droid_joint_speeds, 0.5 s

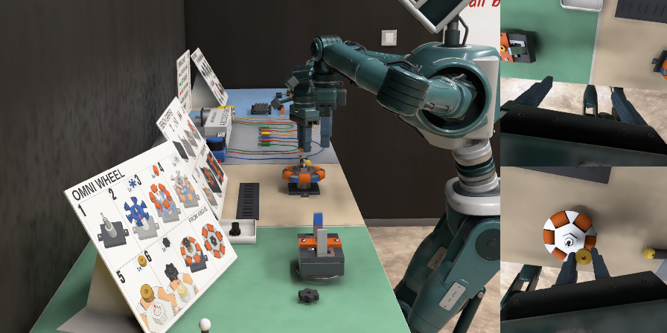R joints 97 38 -98 109 94 -85 41, 421 -128 974, -1 0 -100, 49 -87 -1, 28. L joints 114 67 -93 126 -71 100 -119, 339 259 1088, 0 0 -100, 0 -100 0, 110. Torso joints 404. Base. Camera 258 1963 1454, 15 -96 -25, -99 -15 -2

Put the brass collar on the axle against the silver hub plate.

[-0.04, -0.16, 0.01, -0.07, -0.03, 0.02, 0.10, 0.82, 0.00, 0.00, 0.00, 0.00, 0.00, 0.00, 0.00, 0.00, 0.000, 0.000, 0.000, 0.000]
